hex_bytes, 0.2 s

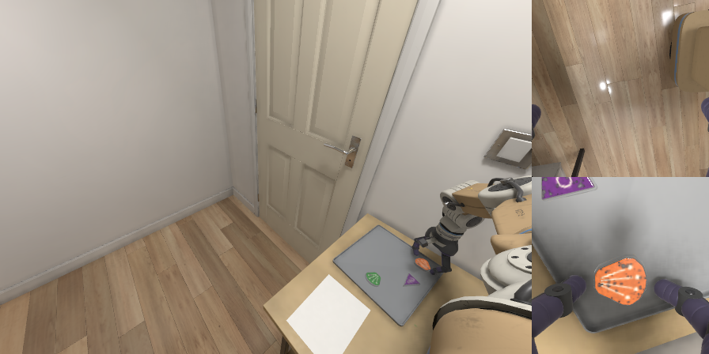R 557 647 406, 0 100 0, -18 0 98, 55, tips 0 -36 146, 0 36 146. L -593 337 -292, 0 100 0, 87 0 50, 126, tips 0 75 146, 0 -74 147. Base. Head -30 35. Camera 677, 0 58 82, 100 0 0

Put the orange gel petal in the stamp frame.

7FB8028508008008008F3800800800800800800800800800800800800000800800800800800800800800800800800
